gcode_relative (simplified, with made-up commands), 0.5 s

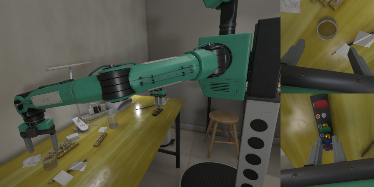R 481 -28 805, -1 0 -100, 100 7 -1, 20. L 607 733 862, -1 0 -100, -76 -65 1, 88. Base. Camera -62 921 1234, 57 -77 -29, -81 -58 -7

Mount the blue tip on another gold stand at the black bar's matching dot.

T1 G91 G1 X-0.4 Y-1.1 Z-5.2 A0.0 B0.0 C0.0 S0.4
